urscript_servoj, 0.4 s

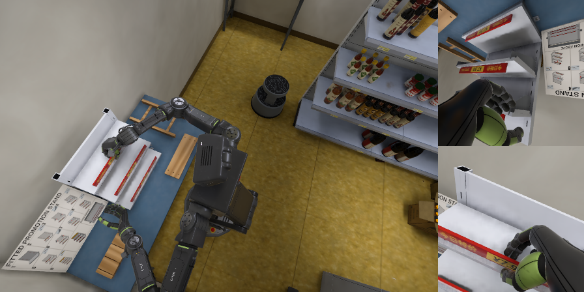R joints 90 12 -75 86 57 -76 78, 565 80 397, 3 33 -94, 100 2 4, 21, tips 15 29 125, 24 65 125, 6 65 125, -10 40 66, -21 39 59. L joints 47 100 -71 133 -33 -14 -20, 460 341 356, 98 4 19, -17 67 72, 36, tips 15 -21 124, 21 -72 125, 4 -72 125, -12 -73 121, -27 -74 109. Torso joints 452. Base. Camera -3 243 1394, 8 -40 -91, -93 -37 8
servoj([1.5778, 0.2163, -1.3093, 1.4993, 0.9945, -1.3303, 1.3635]) # right
rq_move(199) # right
set_thumb([0.015, 0.029, 0.125]) # right
set_index([0.024, 0.065, 0.125]) # right
set_middle([0.006, 0.065, 0.125]) # right
set_ring([-0.010, 0.040, 0.066]) # right
set_little([-0.021, 0.039, 0.059]) # right
servoj([0.8204, 1.7391, -1.2424, 2.3138, -0.5761, -0.2409, -0.3562]) # left
rq_move(159) # left
set_thumb([0.015, -0.021, 0.124]) # left
set_index([0.021, -0.072, 0.125]) # left
set_middle([0.004, -0.072, 0.125]) # left
set_ring([-0.012, -0.073, 0.121]) # left
set_little([-0.027, -0.074, 0.109]) # left
set_torso([0.452])
set_base([0.000, 0.000, 0.0000])

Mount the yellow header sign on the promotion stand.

servoj([1.6084, 0.2052, -1.2857, 1.4776, 1.0221, -1.3559, 1.3435]) # right
set_little([-0.021, 0.039, 0.060]) # right
servoj([0.8212, 1.7393, -1.2434, 2.3138, -0.5775, -0.2407, -0.3550]) # left
set_index([0.021, -0.073, 0.126]) # left
set_ring([-0.013, -0.073, 0.121]) # left
